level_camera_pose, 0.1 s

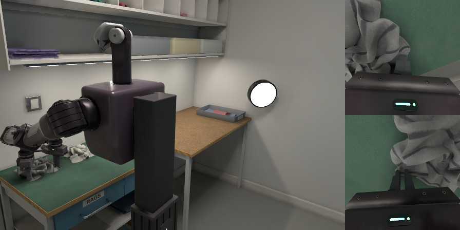R -633 704 1325, 0 100 0, -98 0 20, 9. L -719 704 1181, -1 100 1, 32 1 -95, 0. Base. Camera 1517, 1 28 96, 100 -3 0
R342676581500600500402500520009 L320676545499600501532501405000 B500500500

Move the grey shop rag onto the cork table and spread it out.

R342677581500600500402501520005 L323678542500600499532499405000
